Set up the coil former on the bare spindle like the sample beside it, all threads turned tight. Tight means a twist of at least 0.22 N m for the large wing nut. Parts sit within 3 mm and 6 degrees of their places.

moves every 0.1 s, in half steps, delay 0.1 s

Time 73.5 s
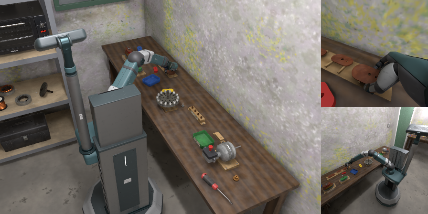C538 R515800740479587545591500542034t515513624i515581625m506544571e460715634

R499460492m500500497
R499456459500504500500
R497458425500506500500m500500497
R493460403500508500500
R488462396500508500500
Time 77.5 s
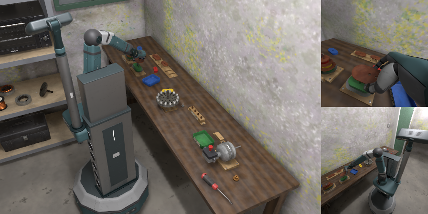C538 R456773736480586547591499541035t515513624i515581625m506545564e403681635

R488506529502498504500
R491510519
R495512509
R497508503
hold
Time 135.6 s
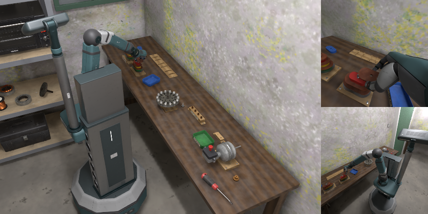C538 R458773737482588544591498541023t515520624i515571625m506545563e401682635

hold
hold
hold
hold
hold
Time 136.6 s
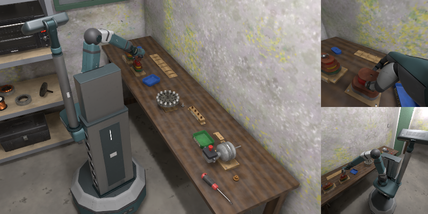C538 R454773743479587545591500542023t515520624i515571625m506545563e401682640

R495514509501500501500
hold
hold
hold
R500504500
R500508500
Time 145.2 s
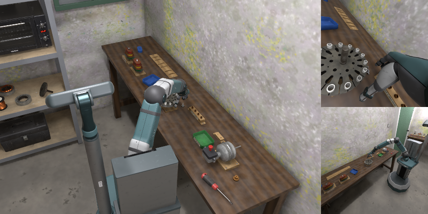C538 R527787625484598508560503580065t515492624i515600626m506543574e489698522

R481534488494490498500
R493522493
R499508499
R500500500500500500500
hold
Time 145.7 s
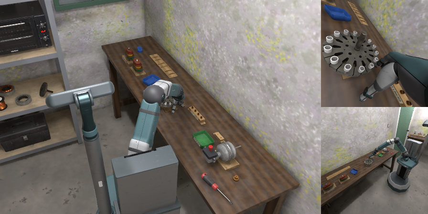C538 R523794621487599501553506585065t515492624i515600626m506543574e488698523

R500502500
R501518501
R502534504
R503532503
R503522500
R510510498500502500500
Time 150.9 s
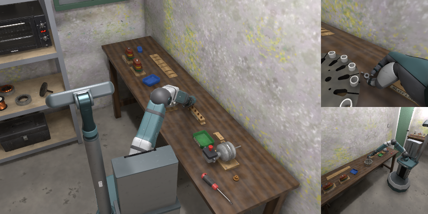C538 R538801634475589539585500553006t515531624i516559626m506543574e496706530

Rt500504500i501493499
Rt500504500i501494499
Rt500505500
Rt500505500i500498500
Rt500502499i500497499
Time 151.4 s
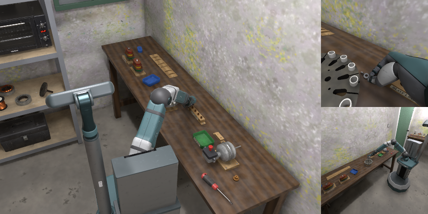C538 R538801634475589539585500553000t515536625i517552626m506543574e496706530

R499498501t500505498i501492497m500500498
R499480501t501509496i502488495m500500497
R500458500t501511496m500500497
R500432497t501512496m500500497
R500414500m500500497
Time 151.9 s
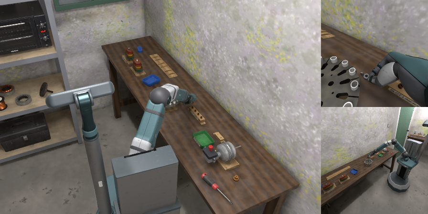C538 R538795634475589539585500553000t515537624i517550625m506544571e495705528

R499402499m500500497
R495400493m500500497
R487420467
R475448441m500500497
R472474430
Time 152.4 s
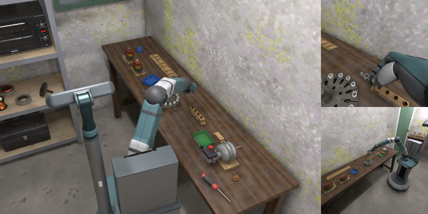C538 R536772629476589539585500553000t515537624i517550625m506544567e490696519

R472492435m500500497
R482502460
hold
Rt502511497m500501499
hold
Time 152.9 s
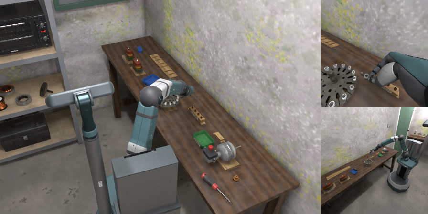C538 R532770618476589539585500553000t515537624i517550625m506544564e485689508

R500500500500500500500
R500500500
B502500501
B508500502
B516500503
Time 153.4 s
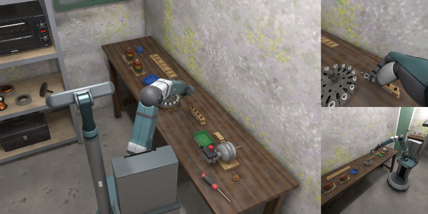C538 R531770619476589539585500553000t515537624i517550625m506545563e485689508

B525500505
B534500507
B541500509
B548501510
B555501512
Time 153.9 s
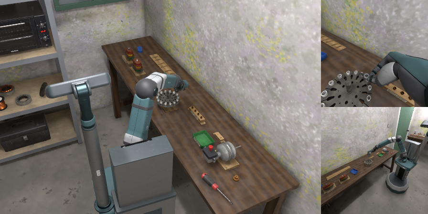C538 R522770636475589539584500555000t515537624i517550625m506545563e480689522

B561501512
B565501511
B568501513
B570501513
B572501514
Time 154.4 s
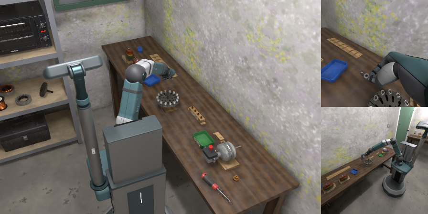C538 R502770670473589537581500559000t515537624i517550625m506545563e466689553

B572501514
B572501514
B570501514
B567501513
B563501512
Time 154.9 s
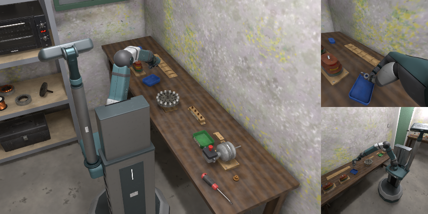C538 R479770707471589536578500563000t515537624i517550625m506545563e448689588

B557501511
B552501510
B545500508
B538500506
B530500507
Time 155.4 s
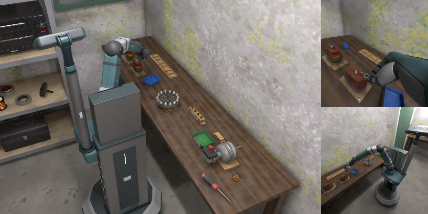C538 R460770733470589535575500566000t515537624i517550625m506545563e433689615

B521500506
B512500503
hold
hold
R506502505503506503500 B500500500
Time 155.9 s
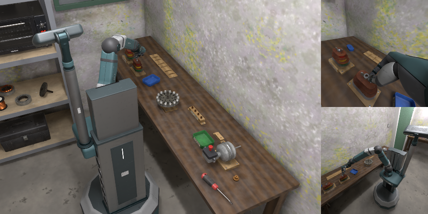C538 R455770740469589534575500567000t515537624i517550625m506545563e428689624

R513508512505510507500
R511514512503508505500
R506514505503504503500
R503508500
hold
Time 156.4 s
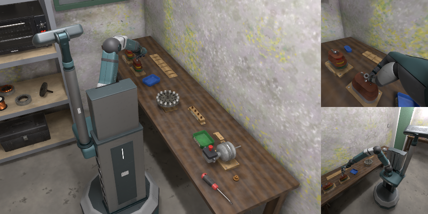C538 R456773742468587538578501563000t515537624i517550625m506545563e429690626

R500500500
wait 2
R500504500
R500506500
R500510500
R500510500
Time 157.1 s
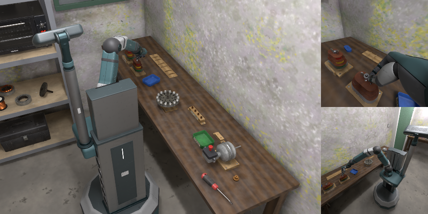C538 R456774742468587539578501563000t515537624i517550625m506545563e429690626

R500512500
R500512500
R500510500
R500506500
hold
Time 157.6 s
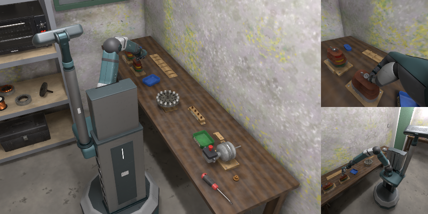C538 R456776742468587539578501563000t515537624i517550625m506545563e429691627

hold
R493502496493490493500t501509497i501493497
R488498492485480487500t500503499i500497499
R487498488482476484500t500498500i500500499
R488500487482474484500t499495500i500501499
R489500485482474484500t499494500i500502499
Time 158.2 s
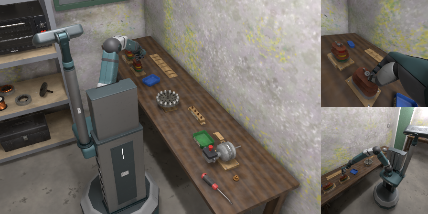C538 R455776741471592528571500571000t516538624i516554626m506545563e429691627

R491500486483474483500t499484500i499517499m500500502
R491498486485474484500t500474500i499530498m500499507
R493496486484474485500t500476500i500534497m500499505
R498496490484476485500t500485500i500519500m500500506
R498496493485476487500i500505501m500500505
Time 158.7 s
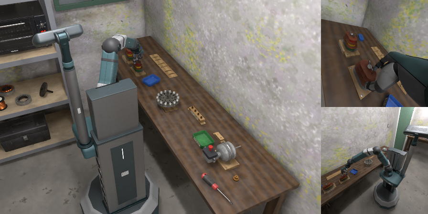C538 R453776736481598508552503585035t515513624i515582624m506544568e428690627

R495498488491484492500i500497502m500500505
R489498482
R483500480500498500500
R479500487500498500500
R476500497500496500500
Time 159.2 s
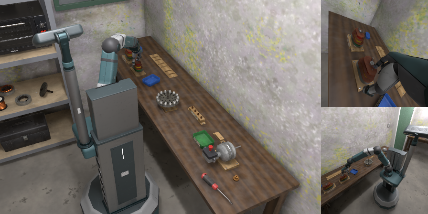C538 R451776732487599500542506591043t515507624i515586625m506544574e428690626

R471500506499494501500
R471500517
R478502528500496500500i501498500
R487502536500496500500
R495502539i502503500
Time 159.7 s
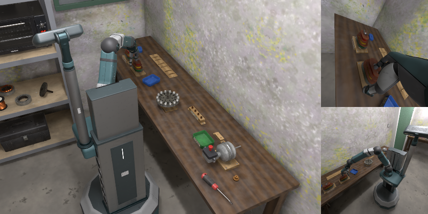C538 R446776734487599499539506592041t515507624i514583625m506544574e426690627

R509502532500500500500i502507500
R520502523500502500500i501508500
R527502508500504500500i500508500
R530502497500506500500
R529500483500506500500i499504500
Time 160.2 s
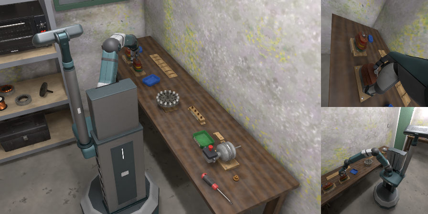C538 R449776741487599499539507592042t515508624i517586626m506544574e428693632

R524498473500506500500
R512500468i498501499
R501500466i498498499
R490500469500500500500i498496500
R481500476500498500500i498494500
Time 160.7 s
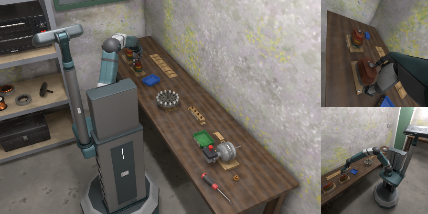C538 R453776735487599499543506590046t515507624i516593625m506544574e428691628

R474500490500496500500i499493501
R470500503500494500500i500492501
R471500517500494500500i501492501
R476500527500494500500i502494500
R485500535i503497500
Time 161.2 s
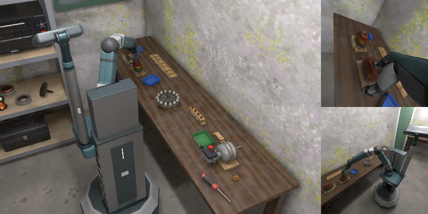C538 R447776733487599499540506592042t515507624i513586625m506544574e426689626

R494500537
R505502534i503505501
R516504527500502500500i502508501
R526502513500504500500i501509500
R530502500500506500500i500508500
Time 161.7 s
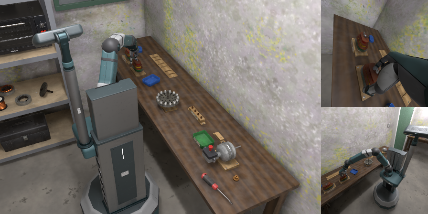C538 R447776740487599499539506592040t515508624i517580626m506544574e427693632

R529500485500506500500i499507499
R524500476
R515500468500504500500
R504500466i498500500
R492500469500500500500i498498500
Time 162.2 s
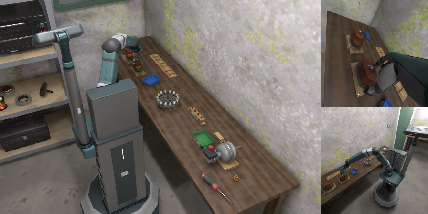C538 R453777737487599500542506590045t515507624i517591625m506544574e429692629

R484500475500498500500i498495500
R475500486500496500500i498493500
R470500500499494501500i499492501
R471500515497494500500i500492501
R475500526500494500500i503493501
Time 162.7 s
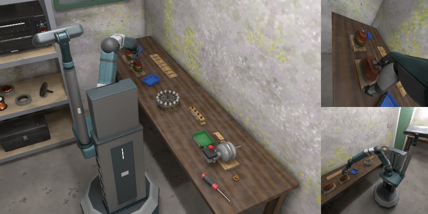C538 R449777732487599500541506591045t515507624i512590624m506544574e427689625

R478502534500494500500i503496501
R488500538i502501500
R502502534i502505500
R515504529500502500500i502509500
R525502517500504500500i501510500
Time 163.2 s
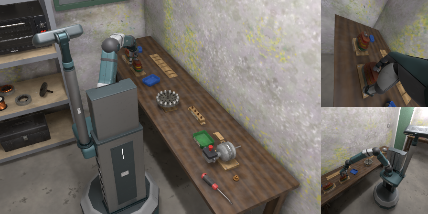C538 R446776739487599499538506592039t515508624i515578625m506544574e427692631

R529502504500504500500i500509500
R526500488500506500500i499507500
R525498477500506500500
R518500471
R506500466500502500500i499500499
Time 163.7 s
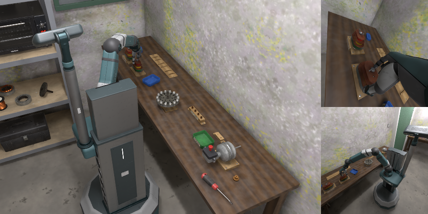C538 R452777739487599499542506591045t515507624i517590626m506544574e429693631

R494500468i498497499
R486500474500500500500i498495500
R478500486500496500500i499493500
R471500496500494500500i500492501
R469500510500494500500i501491501
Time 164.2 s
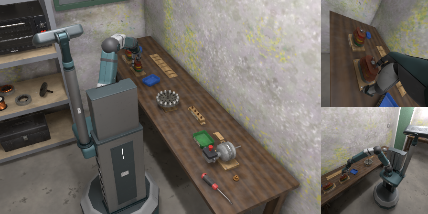C538 R450777732487599500542506591046t515507624i514592624m506544574e427689626

R473500522500494500500i502492501
R477502533i503495501
R485502538500496500500i502500500
R499502537500498500500i502504500
R512504532500500500500i502508500
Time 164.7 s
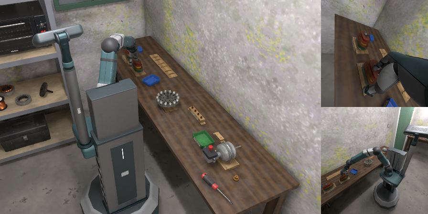C538 R446777737487599499538506592039t515507624i514578625m506544574e427691629

R524502518500504500500i501509500
R529500504500504500500i500508500
R528500490500506500500i500506500
R526500480500506500500i499504500
R518500471
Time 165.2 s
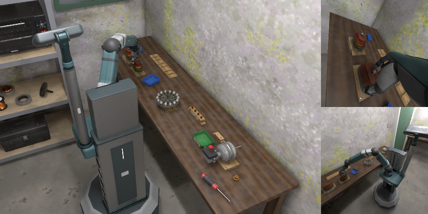C538 R450777740487599499541506591043t515508624i517587626m506544574e428693632

R509500465i498501500
R498500466i498499500
R490500472i498496500
R483500483i498493500
R484500491499498501500i499490500
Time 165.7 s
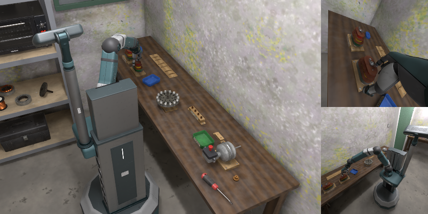C538 R452777733487599500542505591047t515507624i515595625m506544574e428690626

R488500495i500488501
Ri501486501
R494500498i502484501
Ri502483501
Ri503482501
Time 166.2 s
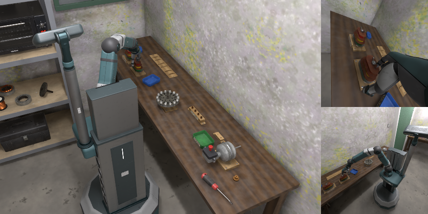C538 R450777732487599500542506591047t515507624i513594624m506544574e427689626

Ri503481501
Ri503481500
Ri503481500
R491500498
R490498499i503483500
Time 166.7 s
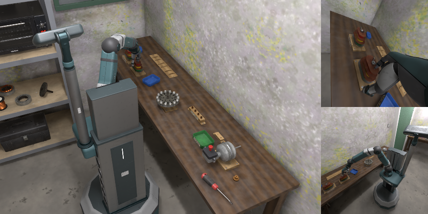C538 R450777732487599500542506591044t515507624i514588625m506544574e427689626

R486496498499496499500
R480498498
R477498499500496500500i504484499
R473498500500496500500
R469498502500494500500
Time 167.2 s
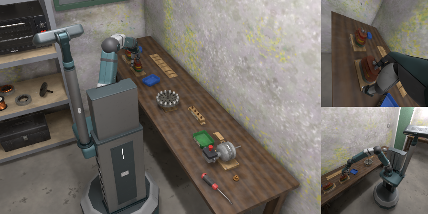C538 R449777732487599499541506591043t515507624i513586625m506544574e427689626

R468498503
R471498506500494500500i505486500
R472498505i506486500
R472498505
Ri507487500
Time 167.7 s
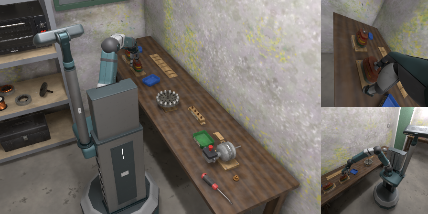C538 R448777732486599499540507591042t515507624i513585625m506544574e426689626

hold
R478498504i508487500
R487498499501496499500i508488500
R496498496501498499500
R502498494499500499500i506489500
R503486497499500499500
R500466500i503499501
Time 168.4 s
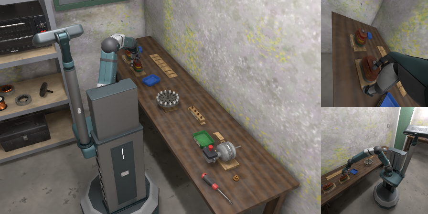C538 R449777731487599499541506591038t515507624i519576625m506544574e427689625

R498446487504502501500i498508501
R494434465507510504500i496511500
R489430443510516509500i496510499
R484432427513520512500i496505499
R482438420513522512500
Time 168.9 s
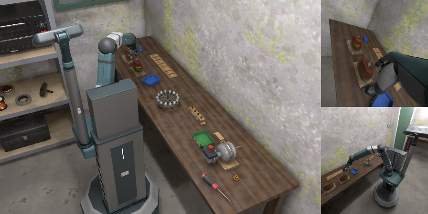C538 R448763725484599505547503588041t515508624i518584626m506544574e424684614

R482442420513522512500i498501500
R484448430513520512500
R487458443510516509500
R493472462505510507500
R498488485
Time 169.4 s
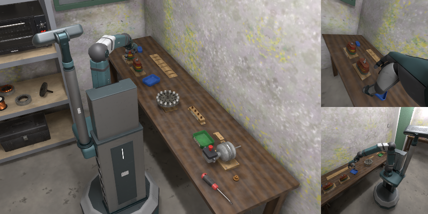C538 R444748706476595521562498578043t515507624i515586625m506544574e417680588

R500498497
R500500500500500500500
hold
hold
hold
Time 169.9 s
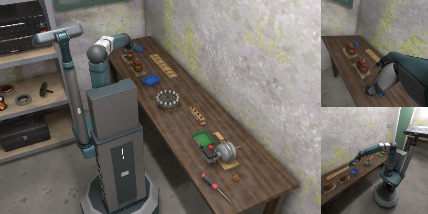C538 R444747704475594522564498577043t515507624i515587625m506544574e416680585

hold
hold
hold
hold
hold
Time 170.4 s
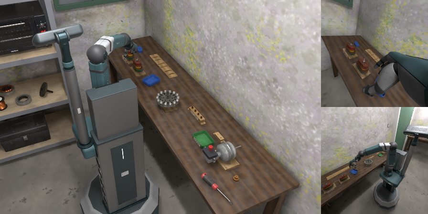C538 R444747704475594522564498577043t515507624i515587625m506544574e416680585

hold
